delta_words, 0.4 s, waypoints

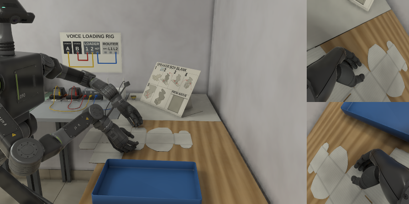R -86 512 1040, 53 50 68, 44 53 -73, 22, tips 15 28 124, 21 66 126, 4 65 125, -12 66 122, -29 68 109. L -77 512 1258, 47 50 -73, -50 -53 -69, 22, tips 15 -28 124, 21 -66 126, 4 -65 125, -12 -66 122, -28 -68 109. Base. Camera 555, 0 31 95, 100 0 0

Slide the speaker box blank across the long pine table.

R left 1 up 1 near 3 tipaway 0 open 1t500500500i500500500m500499500r500500500l497499500 L left 2 tipaway 0t500500500i500500500m500500500r500500500l495501500 B500500499
